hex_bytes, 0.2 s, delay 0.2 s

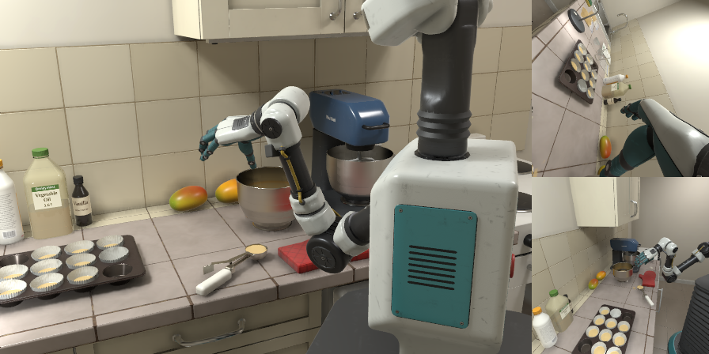R -95 338 1159, -18 79 58, -97 -22 1, 96, tips 15 -12 123, 21 106 124, 4 106 125, -13 107 122, -28 104 102. Camera 615, -1 31 95, 100 2 0

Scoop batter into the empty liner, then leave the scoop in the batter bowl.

9AD7CF97E8E192A8FB000800800800800800800800800800800800800800800800
